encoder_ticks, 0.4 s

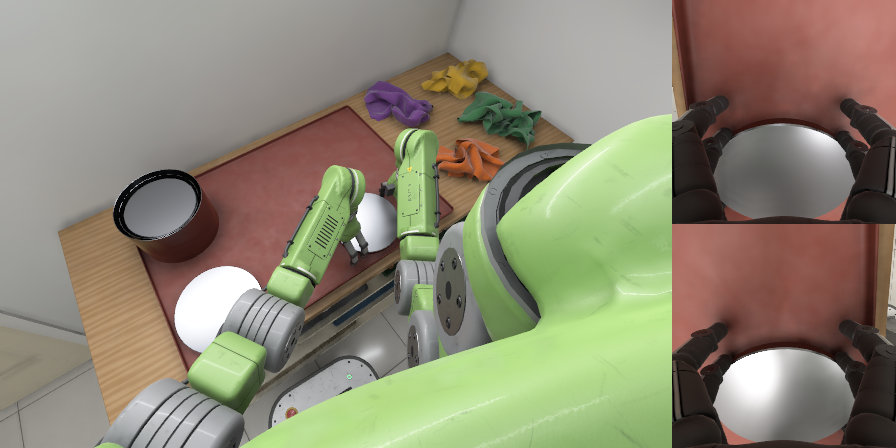R joints 34 -8 41 68 135 126 -69, 419 -429 20, 0 -1 -100, -99 17 0, 108, tips 18 -62 147, 18 62 146, -18 63 146, -18 -65 146. L joints -53 33 13 45 144 110 32, 411 -236 19, 0 0 -100, 97 25 0, 108, tips 18 63 147, 18 -62 147, -18 -64 146, -18 66 145. Torso joints 801. Base. Head -30 60. Camera 91 -36 780, 43 -25 -87, -50 -87 0
2435,1960,2518,2817,3587,3479,1266,108,18,-62,147,18,62,146,-18,63,146,-18,-65,146,1448,2424,2193,2558,3691,3300,2410,108,18,63,147,18,-62,147,-18,-64,146,-18,66,145,801,0,0,2048,1707,2731

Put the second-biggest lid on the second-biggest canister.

2432,1951,2537,2820,3574,3507,1249,109,18,-63,146,18,62,146,-18,61,147,-18,-56,148,1447,2415,2213,2570,3678,3327,2394,109,18,62,147,18,-62,147,-18,-61,146,-18,55,148,801,0,0,2048,1707,2731
